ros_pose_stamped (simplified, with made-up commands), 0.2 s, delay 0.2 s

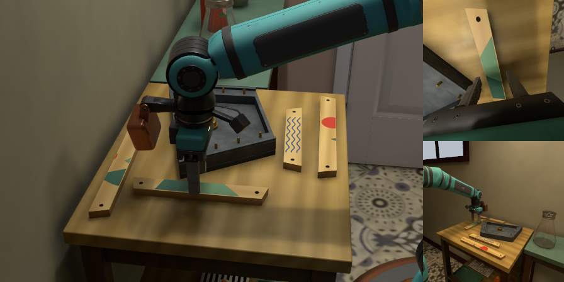R 516 265 43, 0 0 -100, -38 93 0, 55. Camera 24 991 679, 45 -71 -54, -85 -52 -2
pose: {position: {x: 0.5156, y: 0.2651, z: 0.0428}, orientation: {x: -0.193, y: 0.981, z: 0.001, w: 0.000}}
gripper: {position: 0.0550}

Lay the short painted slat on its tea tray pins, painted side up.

pose: {position: {x: 0.5161, y: 0.2648, z: 0.0201}, orientation: {x: -0.193, y: 0.981, z: 0.001, w: 0.000}}
